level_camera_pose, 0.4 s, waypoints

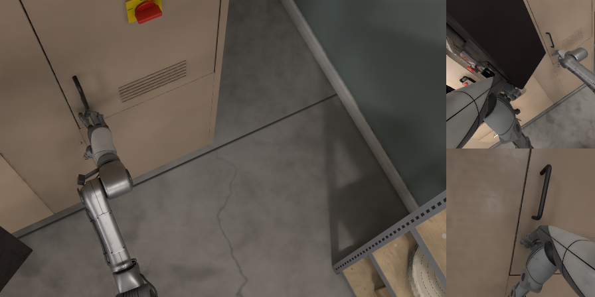R -321 1672 632, -51 78 37, 0 -43 90, 104, tips 9 -10 133, 25 113 135, 6 113 135, -11 114 131. L -430 1351 81, 0 100 0, 45 0 -89, 104, tips 9 10 133, 25 -112 135, 6 -113 135, -11 -113 131. Camera 2569, 5 94 34, 100 -5 0
R420918408449578537500457590104t500500500i500500500m500500500r500500500 L393838270500600500545500411104t500500500i500500500m500500500r500500500

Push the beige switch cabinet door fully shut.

R419918410450577538501456590104
